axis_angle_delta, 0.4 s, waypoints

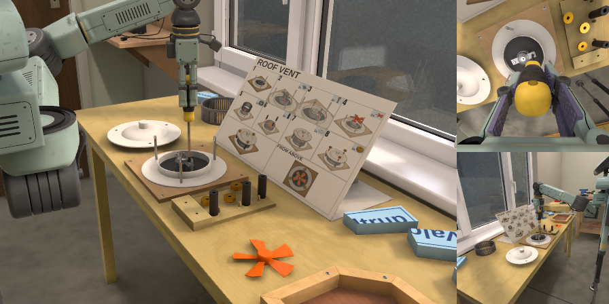R 626 273 225, 0 0 -100, -37 -93 0, 35. Base. Camera 135 -740 568, 47 78 -40, 86 -51 1

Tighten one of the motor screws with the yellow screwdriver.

position: 0.1 0.1 -0.3; rotation: 0.00 0.01 -1.00 51.4; gripper: 2.6
base: 0.0 0.0 0.0
